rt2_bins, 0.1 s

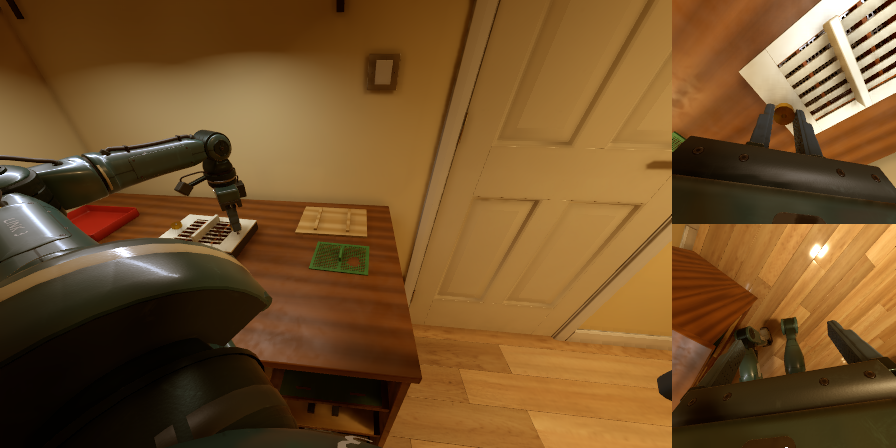R 384 -162 167, 0 0 -100, 0 -100 0, 110. L 257 618 70, -1 1 -100, 22 98 0, 26. Base. Head 45 34. Camera 92 63 414, 59 58 -56, 71 -71 0

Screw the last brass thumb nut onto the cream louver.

0 128 128 128 128 128 128 0 128 128 126 128 128 128 208 128 128 128 128 128
